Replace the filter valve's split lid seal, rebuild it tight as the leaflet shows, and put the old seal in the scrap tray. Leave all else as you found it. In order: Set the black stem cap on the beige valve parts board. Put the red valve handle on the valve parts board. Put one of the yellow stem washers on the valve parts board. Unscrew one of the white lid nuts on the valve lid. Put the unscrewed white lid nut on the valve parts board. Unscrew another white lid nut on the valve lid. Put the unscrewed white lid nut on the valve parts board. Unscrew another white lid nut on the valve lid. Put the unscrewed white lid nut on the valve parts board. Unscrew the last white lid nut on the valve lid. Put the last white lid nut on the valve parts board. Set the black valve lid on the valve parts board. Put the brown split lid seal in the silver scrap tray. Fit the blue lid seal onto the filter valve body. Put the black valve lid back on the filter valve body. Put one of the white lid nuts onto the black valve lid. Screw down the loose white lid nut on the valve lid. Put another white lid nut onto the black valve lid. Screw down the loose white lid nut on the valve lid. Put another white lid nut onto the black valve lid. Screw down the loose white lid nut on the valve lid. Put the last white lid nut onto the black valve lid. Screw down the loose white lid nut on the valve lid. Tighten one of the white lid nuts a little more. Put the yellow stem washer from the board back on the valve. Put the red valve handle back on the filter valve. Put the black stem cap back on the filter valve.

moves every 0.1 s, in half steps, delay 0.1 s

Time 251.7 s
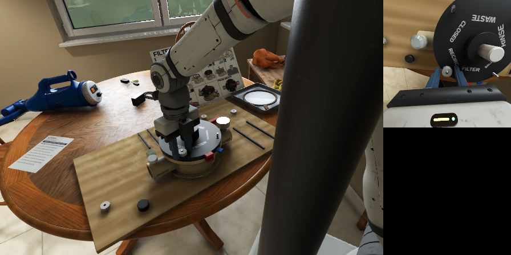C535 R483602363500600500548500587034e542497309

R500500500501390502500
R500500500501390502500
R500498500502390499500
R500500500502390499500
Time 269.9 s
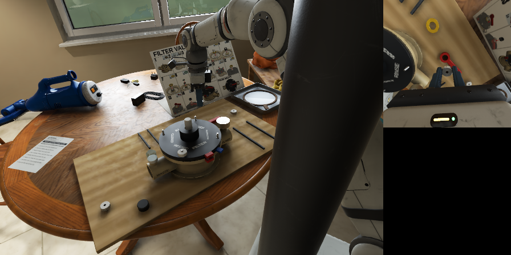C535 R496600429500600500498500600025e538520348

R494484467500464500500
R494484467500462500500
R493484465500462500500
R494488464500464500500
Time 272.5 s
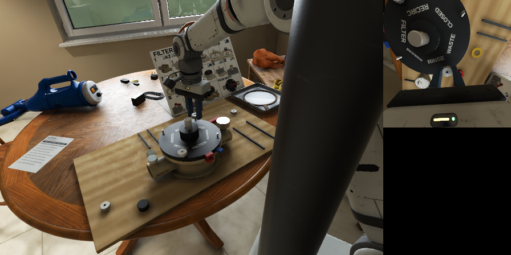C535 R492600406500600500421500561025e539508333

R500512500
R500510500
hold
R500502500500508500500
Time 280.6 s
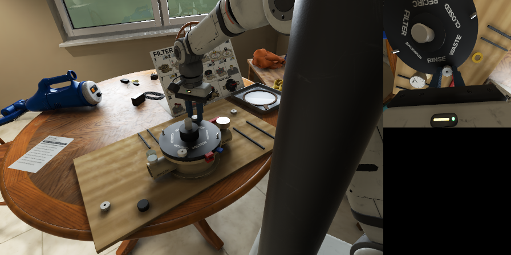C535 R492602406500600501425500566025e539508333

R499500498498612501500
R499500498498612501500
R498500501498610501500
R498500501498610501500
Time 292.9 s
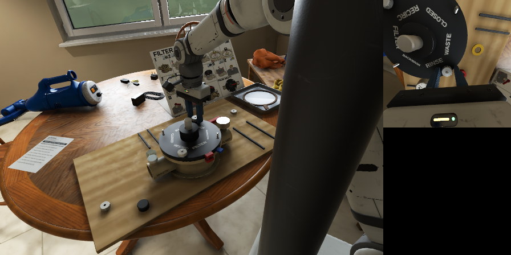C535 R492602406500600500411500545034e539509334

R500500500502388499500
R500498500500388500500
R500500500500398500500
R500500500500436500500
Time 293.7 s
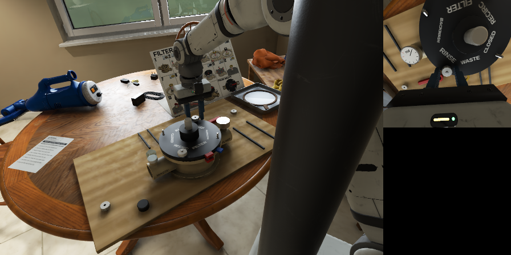C535 R492602406500600500406500466034e539509334

hold
hold
hold
hold
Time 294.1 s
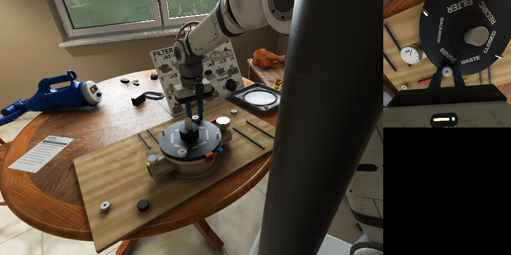C535 R492602406500600500406500466025e539509333

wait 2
R500500500499548498500
R500500500499594498500
R500500500500608500500
R500500500498610501500
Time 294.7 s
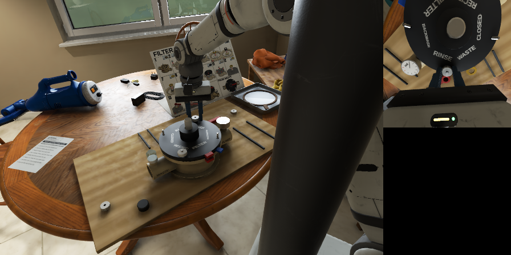C535 R492602406500600500402500520025e539509333

R500500500498610501500
R500500500498610501500
R500500500497610499500
R500500500497610499500
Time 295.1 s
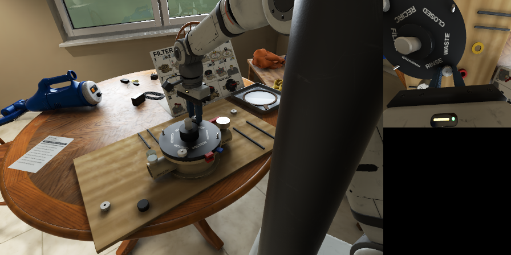C535 R492602406500600500449500586025e539509333

R500500500498612501500
R500500500498612501500
R500500500497610499500
R500500500497610499500
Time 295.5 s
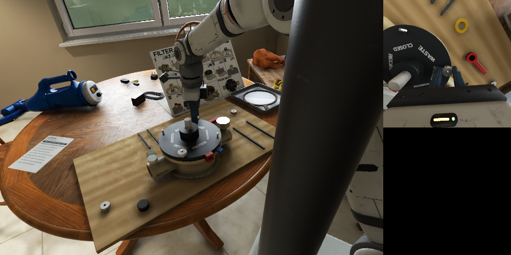C535 R492602406500600501530499595025e539509333

R500500500498610501500
R500500500498610501500
R500500500498610501500
R500500500498612501500
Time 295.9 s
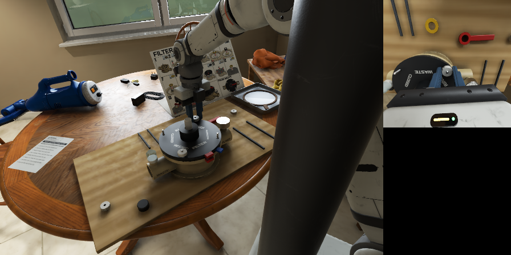C535 R492602405501600501591499542025e538509333

R500500500498612501500
R500500500499610503500
R500500500499610503500
R500500500499610503500
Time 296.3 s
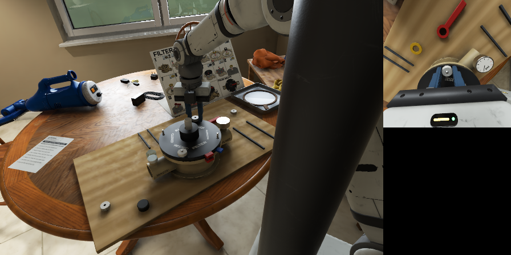C535 R492603405501600500592499461025e538509333

R500500500499610503500
R500500500499610503500
R500500500498610501500
R500500500500612500500
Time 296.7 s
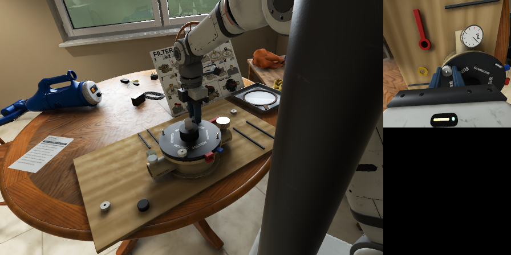C535 R492603406500600500523500403025e538509334

R500500500500612500500
R500500500500610500500
R500500500498610501500
R500500500498602501514
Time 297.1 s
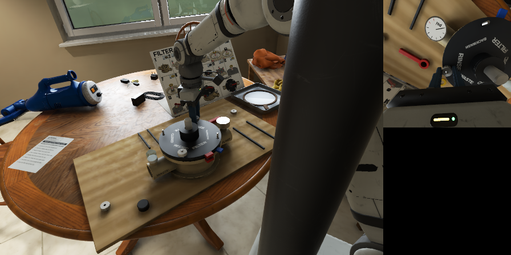C535 R492603406500600500443500417025e539509333

R500500500498564501508
hold
R500500500500504500500
hold
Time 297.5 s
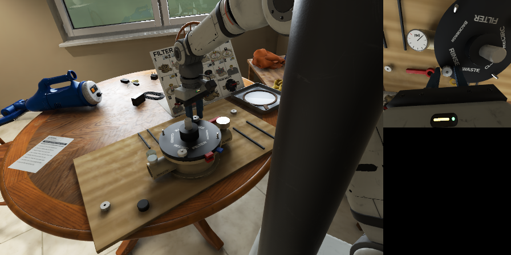C535 R492603406500600500429500430033e539509334

hold
R500498500500452500500
R500498500500406500500
R500500500500390500500
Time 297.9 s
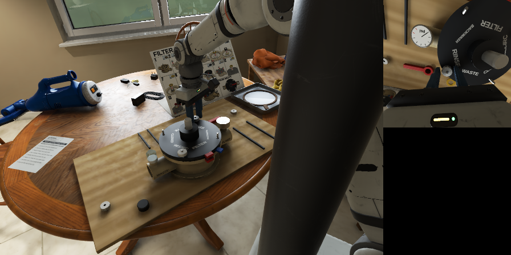C535 R492602406500600500466500406033e539509334

R500500500500390500500
R500500500500390500500
R500500500501390502500
R500500500501390502500
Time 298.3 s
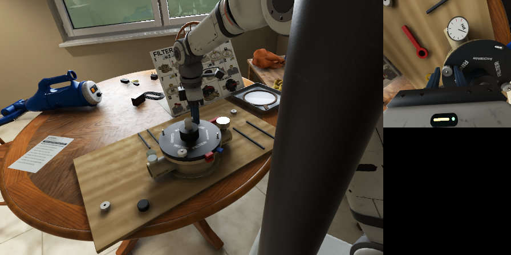C535 R492603406500600500538500407033e538509334

R502498499502390499500
R502500499502390499500
R500500500500390500500
R500500500500390500500
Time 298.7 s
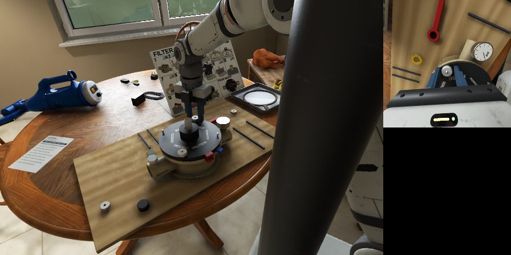C535 R492603406500600500597500476033e539509334

R500500500500390500500
R500500500500390500500
R500500500500390500500
R500500500501390502500
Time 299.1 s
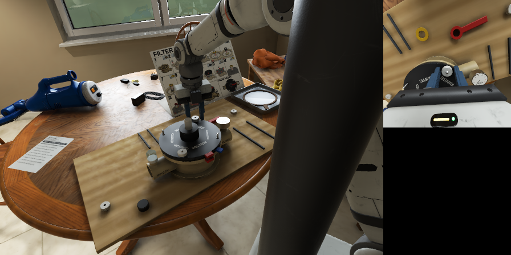C535 R492603406500600500583500555033e538509334

R500498500503388501500
R500498500502388499500
R499500498500390500500
R500500500500390500500
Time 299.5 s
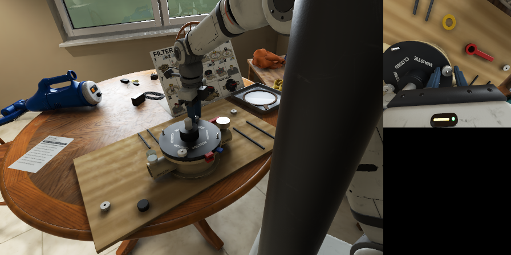C535 R492603405500600499514501599033e539509334

R500500500502390499500
R500500500502390499500
R500500500500390500500
R500500500501390502500
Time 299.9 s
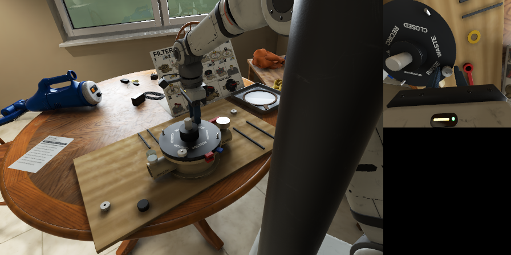C535 R492603406500600500436500577033e538509334

R500500500501390502500
R502498499500390500500
R500500500502390499500
R500500500503390501500
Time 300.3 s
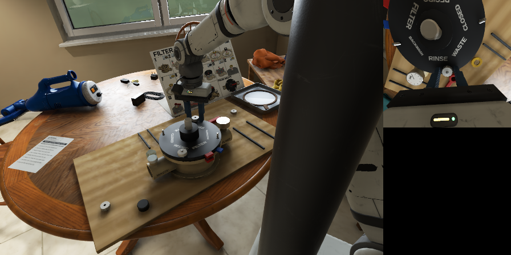C535 R492603406500600500400500505033e538509334

R500498500500396500500
R500498500500436500500
R500500500500478500500
hold
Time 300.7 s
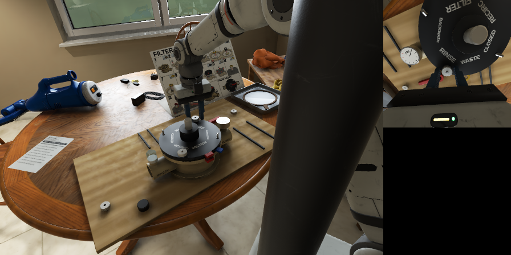C535 R492602405500600500406500466033e538509334

R500500500500500500480
hold
hold
hold
hold
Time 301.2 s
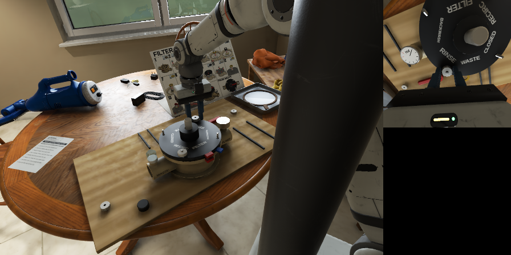C535 R492603406500600500406500466026e538509334

hold
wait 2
R500500500500542500500
R500500500500584500500
R500500500500598500500
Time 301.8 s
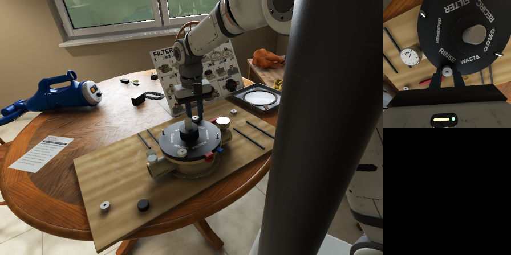C535 R492603406500600500401500487025e538509334

R500500500498598501500
R500500500498598501500
R500500500500598500500
R500500500500598500500
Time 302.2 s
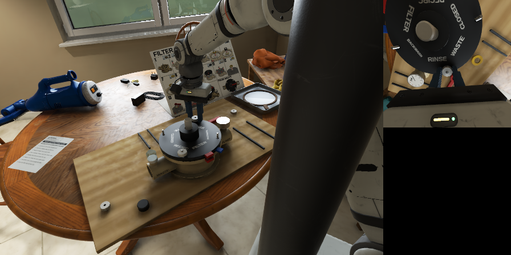C535 R492603406500600500418500557025e539509334

R500500500498600501500
R500500500498600501500
R500500500498598501500
R500500500497598499500
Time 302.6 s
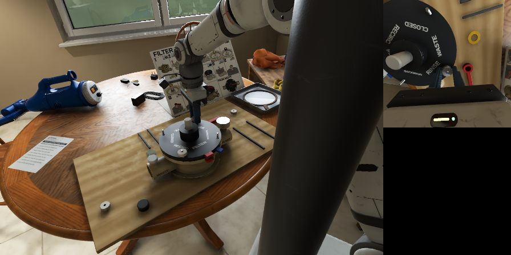C535 R492603406500600500488499599025e539509333

R500500500497600499500
R500500500498600501500
R500500500498598501500
R500500500498598501500
